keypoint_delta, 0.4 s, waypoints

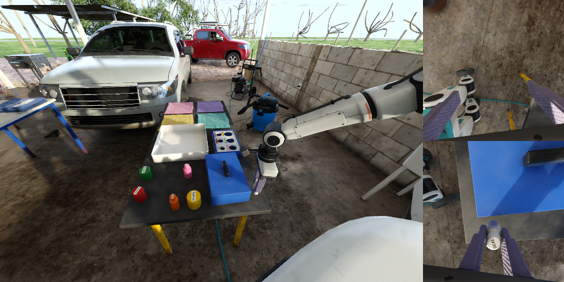R 191 505 356, -1 100 0, 11 0 99, 27. L -401 237 -21, 0 100 0, -48 0 88, 128. Base. Head -29 37. Camera 575, 0 61 80, 100 0 0

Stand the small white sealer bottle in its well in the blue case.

R499401499503500507502500495 L500500500500500500500500500 E500501
